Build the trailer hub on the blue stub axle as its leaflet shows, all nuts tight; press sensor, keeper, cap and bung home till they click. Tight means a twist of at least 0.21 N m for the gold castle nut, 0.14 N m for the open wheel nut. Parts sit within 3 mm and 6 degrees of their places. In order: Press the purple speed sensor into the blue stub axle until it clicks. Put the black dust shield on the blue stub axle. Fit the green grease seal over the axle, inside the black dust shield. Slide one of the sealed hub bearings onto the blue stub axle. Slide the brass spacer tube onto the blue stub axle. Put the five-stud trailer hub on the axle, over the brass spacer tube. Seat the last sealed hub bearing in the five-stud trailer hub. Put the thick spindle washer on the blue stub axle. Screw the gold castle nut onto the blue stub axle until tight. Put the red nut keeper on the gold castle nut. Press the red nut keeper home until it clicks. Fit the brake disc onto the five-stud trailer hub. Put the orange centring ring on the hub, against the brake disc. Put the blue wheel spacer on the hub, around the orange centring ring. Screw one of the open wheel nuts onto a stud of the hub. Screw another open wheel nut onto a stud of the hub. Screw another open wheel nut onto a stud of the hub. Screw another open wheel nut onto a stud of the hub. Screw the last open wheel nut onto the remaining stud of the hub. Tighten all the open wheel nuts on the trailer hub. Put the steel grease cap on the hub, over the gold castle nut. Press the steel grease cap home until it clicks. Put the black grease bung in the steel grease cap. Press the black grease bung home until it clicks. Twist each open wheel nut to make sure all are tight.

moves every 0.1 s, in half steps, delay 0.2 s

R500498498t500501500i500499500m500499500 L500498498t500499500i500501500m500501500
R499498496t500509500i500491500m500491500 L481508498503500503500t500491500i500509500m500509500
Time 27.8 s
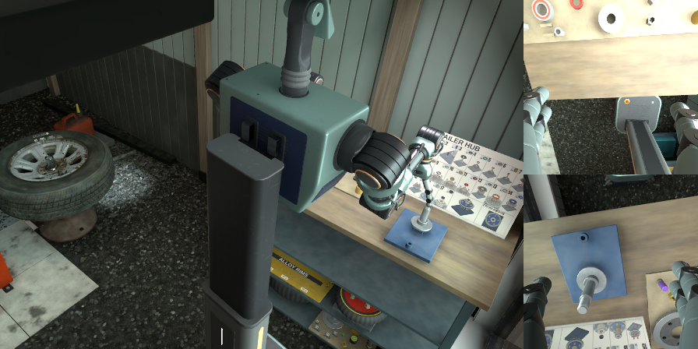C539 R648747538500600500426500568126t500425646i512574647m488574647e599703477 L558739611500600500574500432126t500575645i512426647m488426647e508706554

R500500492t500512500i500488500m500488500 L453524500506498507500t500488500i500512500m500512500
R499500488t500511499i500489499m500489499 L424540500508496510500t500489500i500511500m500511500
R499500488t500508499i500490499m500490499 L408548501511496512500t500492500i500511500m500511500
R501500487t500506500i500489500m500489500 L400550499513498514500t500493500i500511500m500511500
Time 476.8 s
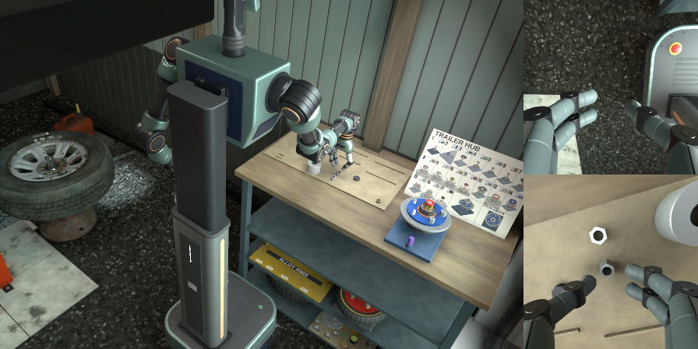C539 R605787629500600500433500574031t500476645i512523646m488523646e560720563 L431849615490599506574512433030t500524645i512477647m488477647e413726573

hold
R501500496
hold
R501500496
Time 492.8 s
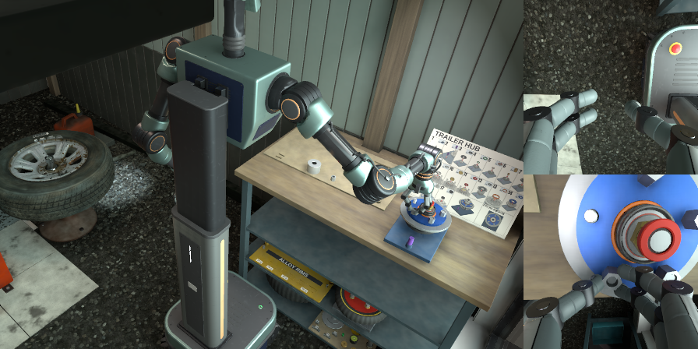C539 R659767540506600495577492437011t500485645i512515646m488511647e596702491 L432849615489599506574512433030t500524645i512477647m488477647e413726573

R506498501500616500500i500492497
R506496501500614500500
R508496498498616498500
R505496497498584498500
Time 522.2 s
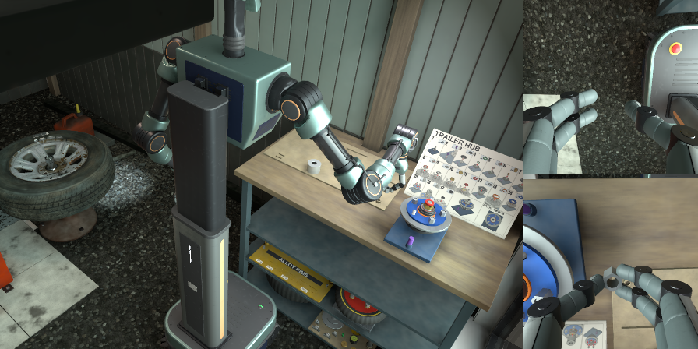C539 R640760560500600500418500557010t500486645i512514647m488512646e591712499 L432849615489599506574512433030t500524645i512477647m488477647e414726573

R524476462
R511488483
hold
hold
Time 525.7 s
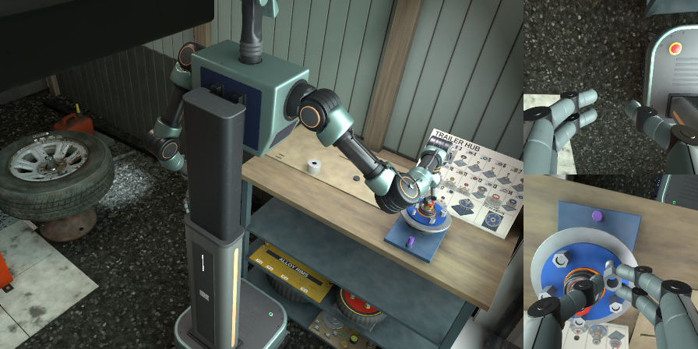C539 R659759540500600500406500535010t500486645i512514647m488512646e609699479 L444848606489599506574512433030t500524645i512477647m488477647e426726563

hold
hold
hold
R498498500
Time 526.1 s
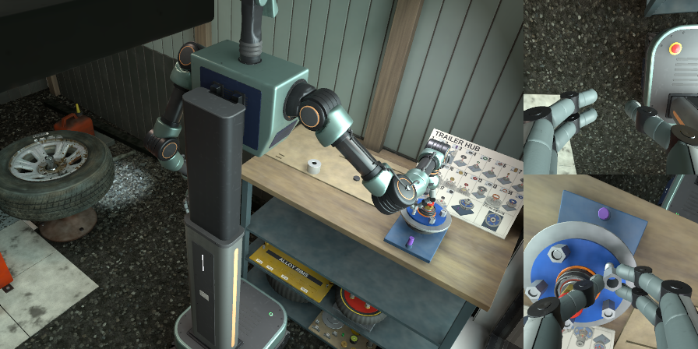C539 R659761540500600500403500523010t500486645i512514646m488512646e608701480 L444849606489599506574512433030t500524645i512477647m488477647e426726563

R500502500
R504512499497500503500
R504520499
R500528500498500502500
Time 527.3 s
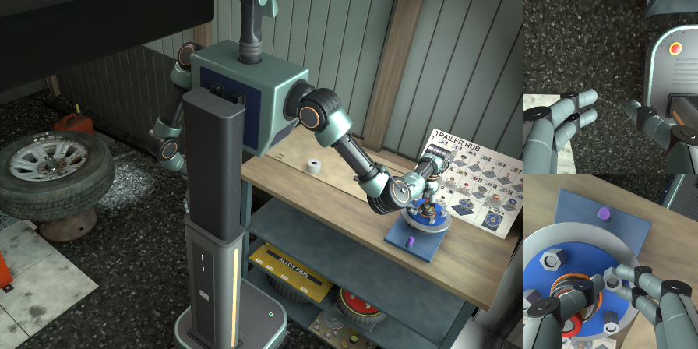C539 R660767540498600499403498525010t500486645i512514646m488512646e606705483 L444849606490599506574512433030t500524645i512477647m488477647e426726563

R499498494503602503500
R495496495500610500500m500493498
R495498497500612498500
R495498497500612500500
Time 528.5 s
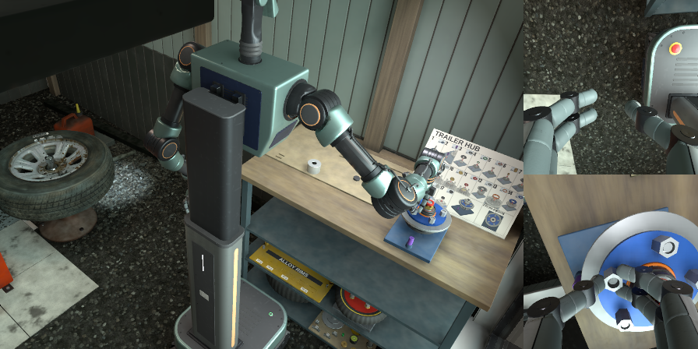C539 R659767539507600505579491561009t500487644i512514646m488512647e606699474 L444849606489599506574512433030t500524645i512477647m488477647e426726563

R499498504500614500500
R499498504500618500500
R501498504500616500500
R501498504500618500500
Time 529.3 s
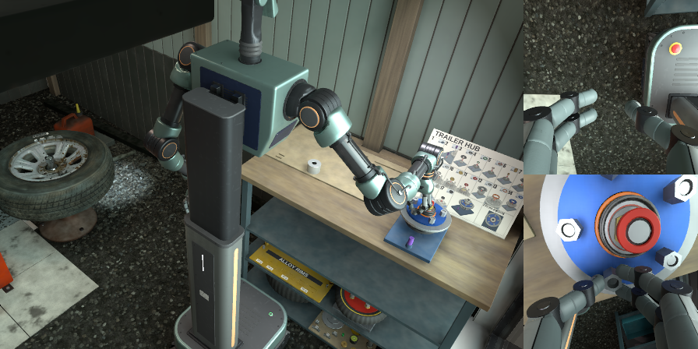C539 R659767541504600493553492415009t500486645i512513646m488512647e605708484 L444849606490599506574512433030t500524645i512477647m488477647e426726563

R504498499500614500500i500492497m500492497
R504498499500590498500
R502498500500548498500
hold
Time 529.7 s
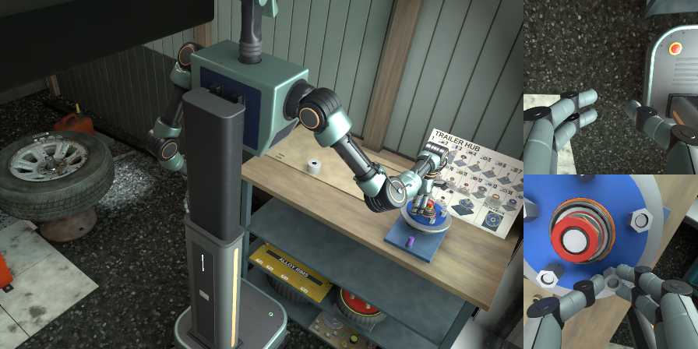C539 R660767541497600492474492404009t500486645i512514646m488512647e606709488 L444849606490599506574512433030t500524645i512477647m488477647e426726563

hold
R500496500t500506498i500494498m500494498
R498494500500496500500t500502499i500498499m500498499
R496490501500476500500t500499500i500501500m500501500
R496484501500452500500t500498500i500502500m500502500
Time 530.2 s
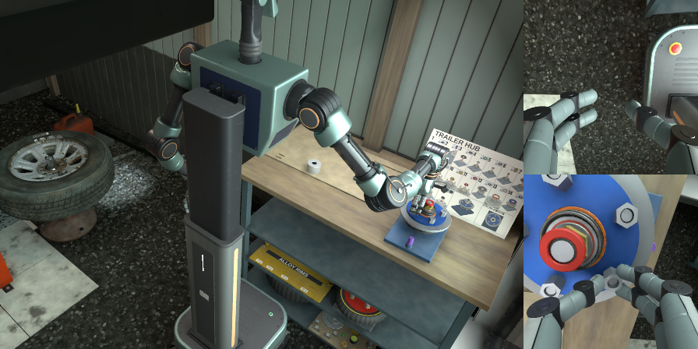C539 R660767541497600492462492408010t500486645i512514646m488512647e606708489 L444849606490599506574512433030t500524645i512477647m488477647e426726563

R496484501500424500500t500497500i500503500m500503500
R496490499500402500500t500496500i500503500m500503500
R496496499500392500500t500498500i500502500
R495498497500390500500t500499500m500504500
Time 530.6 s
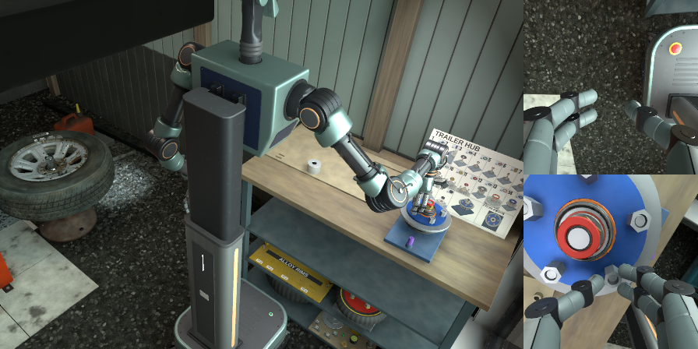C539 R659765541499600492493491401015t500484645i512516646m488515647e606708488 L444849606489599506574512433030t500524645i512477647m488477647e426726563

R495498497502388500500t500499500m500504499
R495498497500388500500t500498500i500501500m500503499
R495498497500388500500
R495498497500392500500
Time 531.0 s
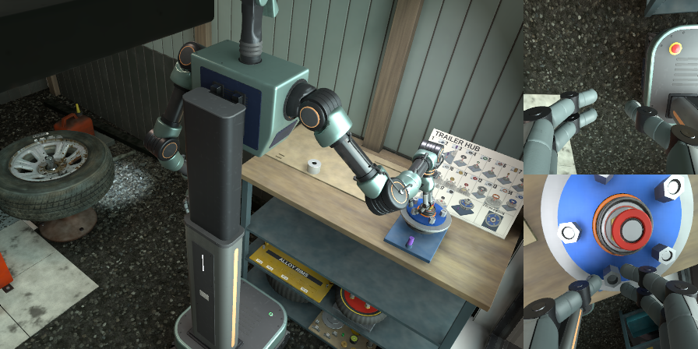C539 R659765541505600493565492425020t500481645i512518646m488518647e605706483 L444849606489599506574512433030t500524645i512477647m488477647e426726563

R497498495500390500500
R499498496500390500500
R502498498500390502500
R502498498500390502500
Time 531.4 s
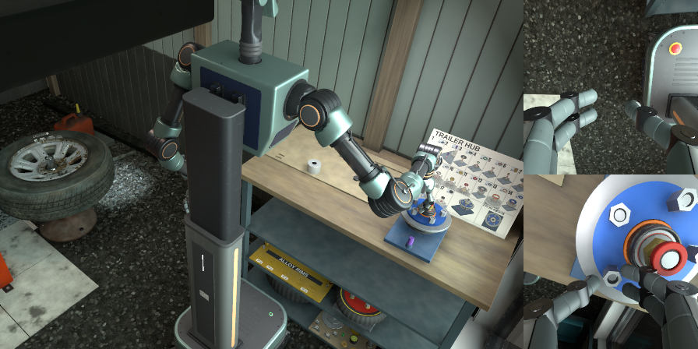C539 R658765540509600499599491494022t500480645i512518646m488520646e606702477 L444849606490599506574512433030t500524645i512477647m488477647e426726563

R500498498500390500500
R500498498502390500500
R502498500500390500500m500503501
R504498499500388500500
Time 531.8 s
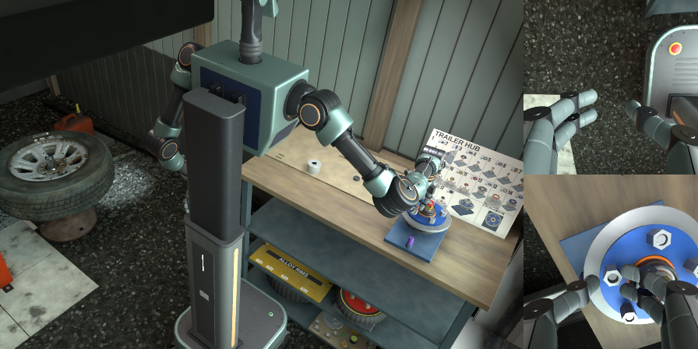C539 R659765539506600505573492567021t500480645i512519646m488517646e607697474 L444849606489599506574512433030t500524645i512477647m488477647e426726563

R502498500500390500500
R502498500500392500500
R500498502500388500500t500500501
R500498502500398500500
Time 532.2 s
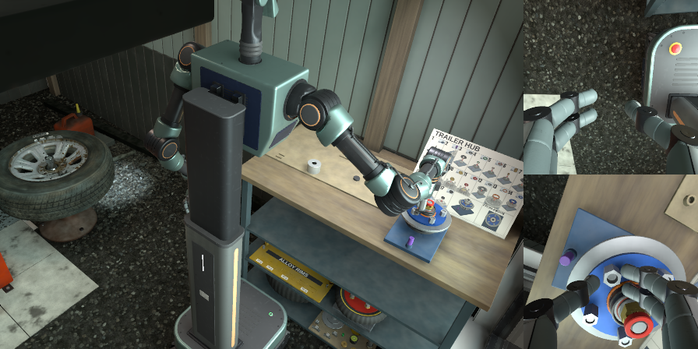C539 R660765539500600508504492600023t500480645i512519646m488520647e608697474 L444849606489599506574512433030t500524645i512477647m488477647e426726563

R498498500500432500500
hold
hold
hold
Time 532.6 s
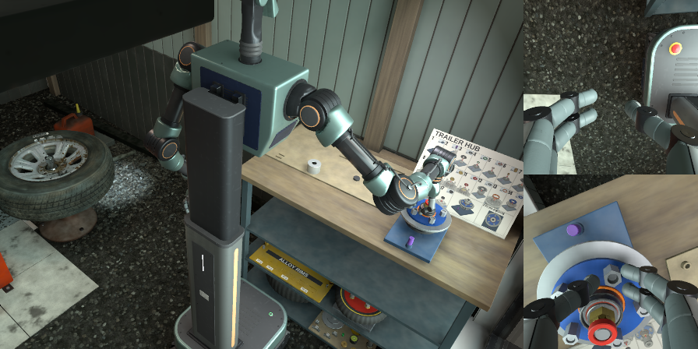C539 R660765539495600507440491580023t500480646i512519646m488520647e608700478 L444849606489599506574512433030t500524645i512477647m488477647e426726563

R498506500500492500500t500506500i500496500m500495500
R498514500500486500500
R498510500500490498500t500506500i500495500m500495500
Rt500506500i500495500m500495500
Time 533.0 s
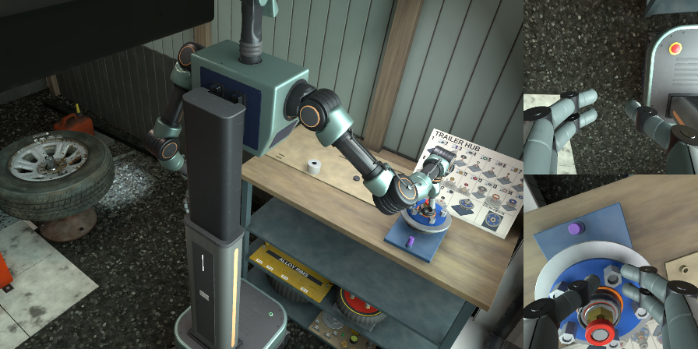C539 R660766539494600507437491577021t500481646i512518646m488519647e608700479 L444849606489599506574512433030t500524645i512477647m488477647e426726563

R498498498500506500500t500502499i500499500m500499500
R498500498500518500500t500506497i500497498m500496498
R496500499500554500500t500508496i500495497m500494497
R496498499500588500500i500495498
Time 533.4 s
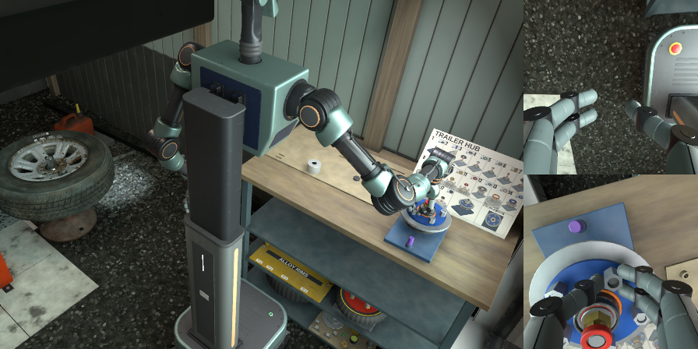C539 R660767539495600506435492576012t500486646i512515647m488515647e608701479 L444849606489599506574512433030t500524645i512477647m488477647e426726563

R493498497500608500500i500494498
R494496499500610500500
R494498499500610500500t500508497
R494498501500610500500t500509497i500493498m500494498
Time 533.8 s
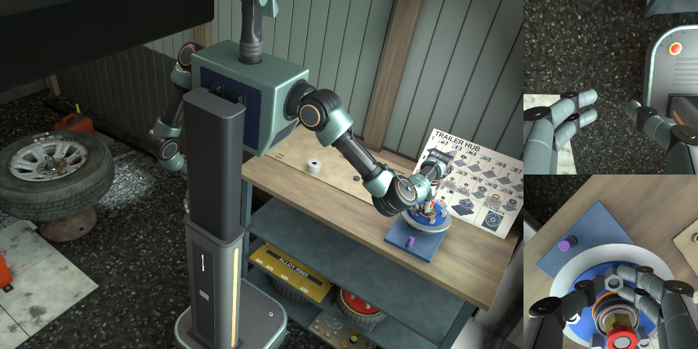C539 R660767539499600508484492598011t500487645i512515646m488514646e607699476 L444849606489599506574512433030t500524645i512477647m488477647e426726563

R494496501500610500500t500508497i500494498
R495498503500610500500t500507498i500494499m500495499
R497498503500612500500t500507497
R497498503500614500500
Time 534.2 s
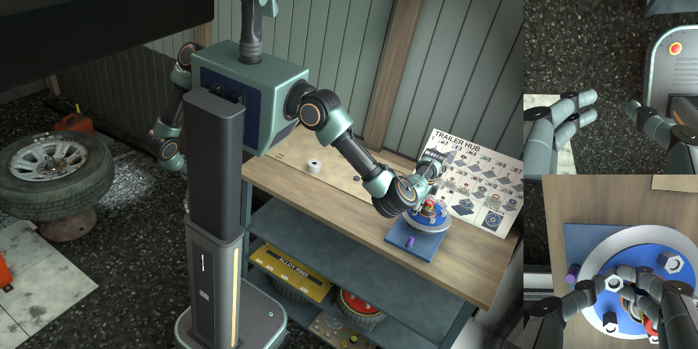C539 R659767539505600507559492581010t500487645i512515646m488514646e606699474 L444849606489599506574512433030t500524645i512477647m488477647e426726563

R498498502500616500500
R498498502500616500500
R499498504500616500500
R500498502500618500500
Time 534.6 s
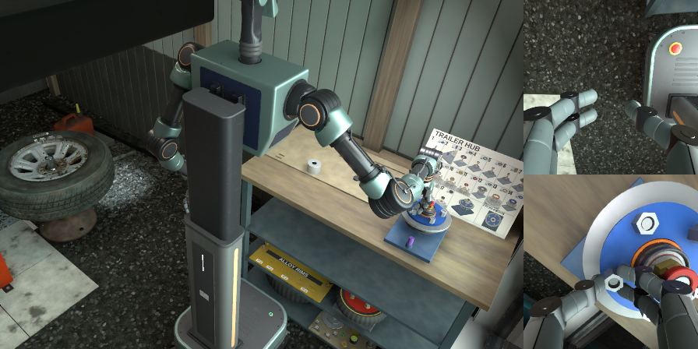C539 R659767540508600501599492512010t500487645i512515647m488514647e605702477 L444849606489599506574512433030t500524645i512477647m488477647e426726563

R500498502500614500500
R500498502498614500500
R502498502498618500500
R502498500500616500500
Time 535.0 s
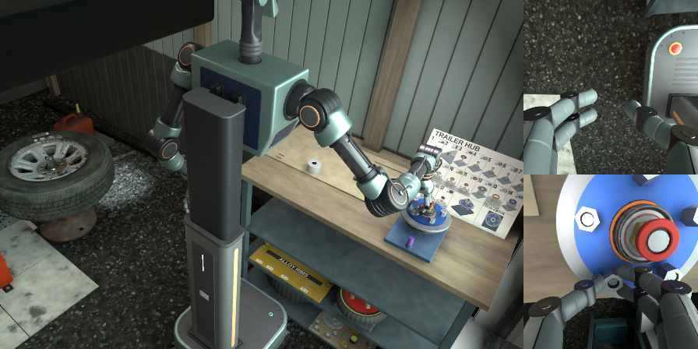C539 R659767541506600495575492435010t500486645i512514647m488514647e604707482 L444849606489599506574512433030t500524645i512477647m488477647e426726563

R502498500500616498500
R502498498500614498500
R502498498500590500500i500495498
R500498498500542500500t500508497m500495498
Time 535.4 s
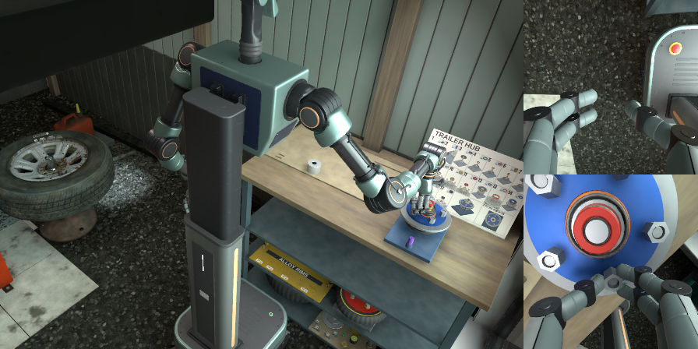C539 R659768541500600492502492400010t500486645i512514647m488514647e605709487 L444849606489599506574512433030t500524645i512477647m488477647e426726563

Rt500509496i500494497
Rt500510496i500493497m500494497
Rt500509497i500494498m500495498
Rt500504498i500497499m500498499
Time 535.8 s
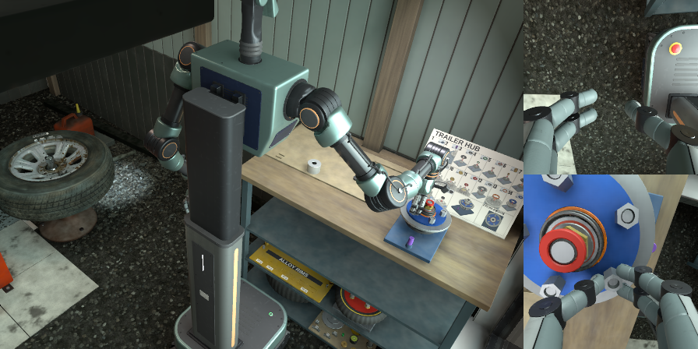C539 R660768541497600492463492408010t500487645i512514646m488513646e606708489 L444849606489599506574512433030t500524645i512477647m488477647e426726563

R496496499t500499500i500500501m500500501
R494492499500486500500t500498500i500502500m500502500
R494486499500464500500t500497500i500503500m500503500
R494484501500436500500t500497500i500504500m500504500
R496488501500410500500t500495500i500504500m500505500
R496494499500396500500t500497500i500502500m500503500
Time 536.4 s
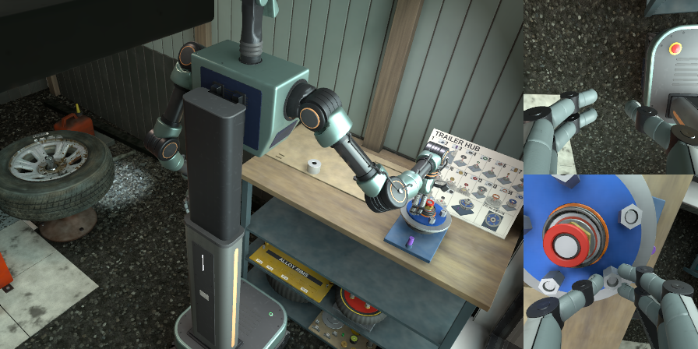C539 R659767541497600492474492404015t500484646i512516647m488515647e606708488 L444849606489599506574512433030t500524645i512477647m488477647e426726563

R496496499500390500500
R495498497500390500500
R495498497500390500500
R495498497502388500500
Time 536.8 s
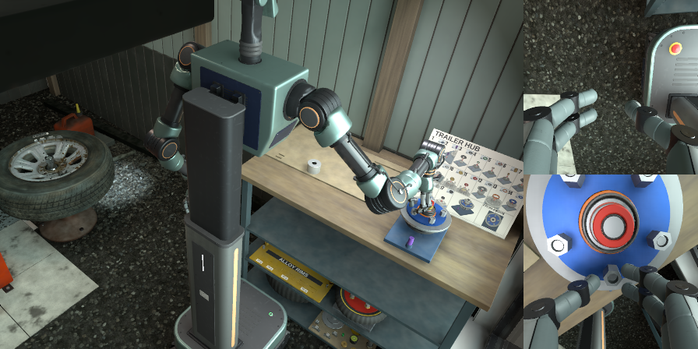C539 R659765541503600492543491410022t500480646i512519647m488519647e605707485 L444849606489599506574512433030t500524645i512477647m488477647e426726563

R497498497502388500500
R497498495500388500500
R497498497500392500500
R500498498500392500500
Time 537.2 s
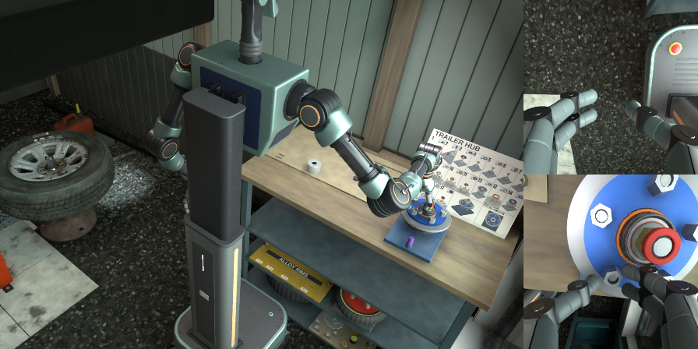C539 R659765540508600497594491468022t500480646i512519647m488519647e605704479 L444849606489599506574512433030t500524645i512477647m488477647e426726563

R502498498500390500500i500501500
R501498496500390500500
R501498496500388500500
R500498500500392500500
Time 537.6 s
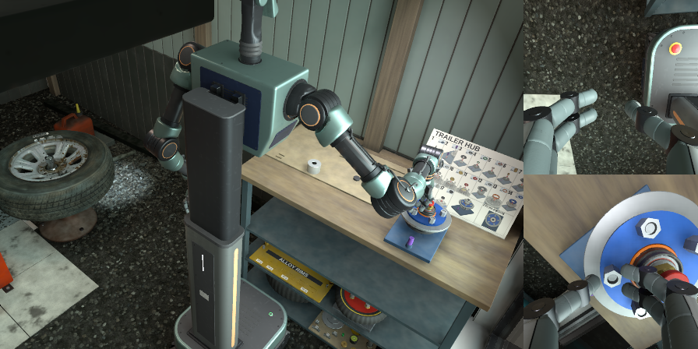C539 R659765540508600503589491544022t500480646i512519647m488519647e606699475 L444849606489599506574512433030t500524645i512477647m488477647e426726563

R502498500500392500500
R502498500500390500500
R502498500500388500500
R502498500500390500500
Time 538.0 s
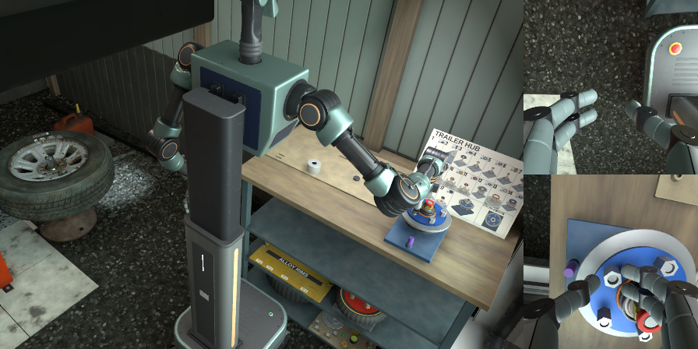C539 R659765539503600508531492595022t500480646i512519647m488519646e608697474 L444849606489599506574512433030t500524645i512477647m488477647e426726563

R500498500500388500500
R500498502500416500500
R500498502500460500500
hold
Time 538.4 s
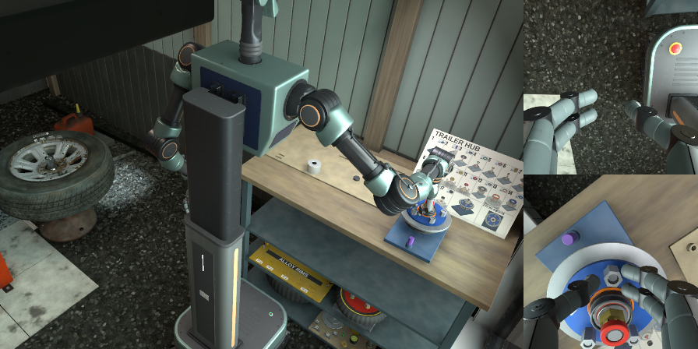C539 R660765539496600508454491588022t500480646i512519647m488519646e608699477 L444849606489599506574512433030t500524645i512477647m488477647e426726563

hold
R496498499500500498500t500501500i500499500m500499500
R496506501500494498500t500506500i500495500m500495500
R498512500500490500500
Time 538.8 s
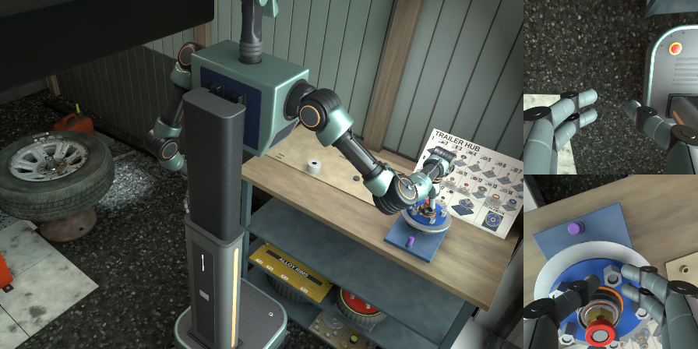C539 R660765539494600507439491579022t500480646i512519647m488519646e608700478 L444849606489599506574512433030t500524645i512477647m488477647e426726563

R498510500500492500500t500506500i500495500m500495500
R498502500500498500500t500506500i500495500m500501500
R498500500500506500500t500503498i500498499m500498499
R498500500500520500500t500506497i500496498m500495498
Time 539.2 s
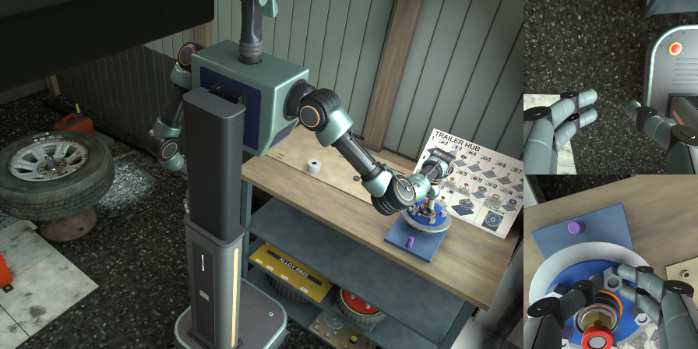C539 R660767539495600506435492575013t500485646i512515647m488515647e608701479 L444849606489599506574512433030t500524645i512477647m488477647e426726563

R496500499500554500500t500510495i500493497m500491497
R496498499500588500500t500507497i500495498m500494498
R496498499500604500500
R494498499500612500500m500496499
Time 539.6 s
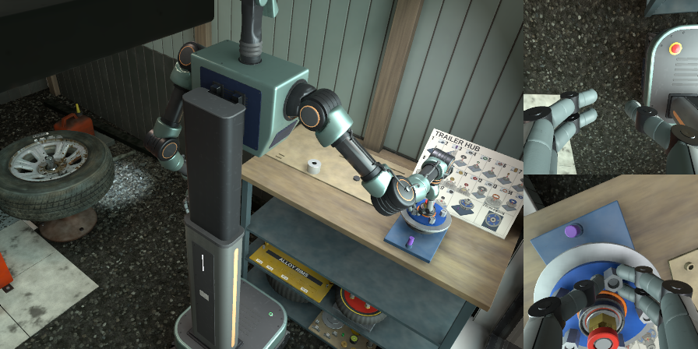C539 R660768539496600507450492586011t500486645i512514646m488514646e607701478 L444849606489599506574512433030t500524645i512477647m488477647e426726563

R494498499500610500500
R494498501500612500500t500507497i500495498m500495498
R496498501500612500500t500508497i500494498m500494498
R496498501500610500500t500509496i500493497m500493497
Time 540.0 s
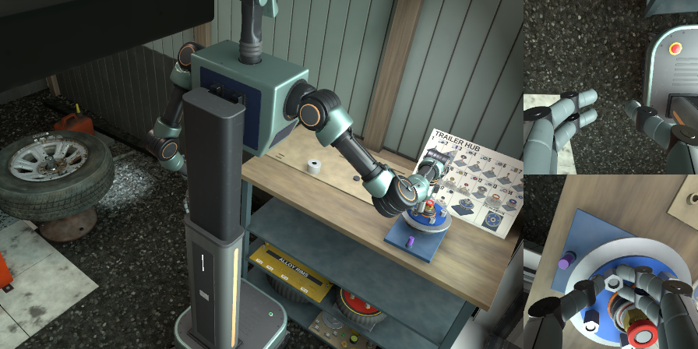C539 R659768539502600508524492597011t500487645i512514646m488514646e607699475 L444849606489599506574512433030t500524645i512477647m488477647e426726563

R497498503500612500500t500508497i500494498m500494498
R497498503498614500500t500507497i500495498m500496498
R498498502500614500500t500506498m500496499
R498498502500616500500
